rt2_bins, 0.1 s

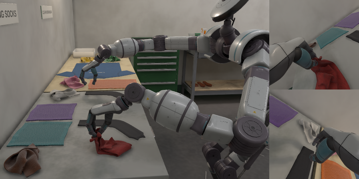R 924 -472 885, -1 0 -100, 100 -8 -1, 40, tips 21 28 153, 30 88 155, 6 88 154. L 857 328 887, 27 -2 -96, -96 8 -27, 0, tips 22 -45 154, 30 -65 155, 7 -62 155. Base. Camera 818 1332 1394, -12 -95 -30, -99 12 1

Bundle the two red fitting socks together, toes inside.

0 128 128 128 128 128 128 168 128 128 128 128 128 128 128 128 128 121 129 128 128 122 126 255 128 128 128 128 128 128 128 128 128 128 128 128
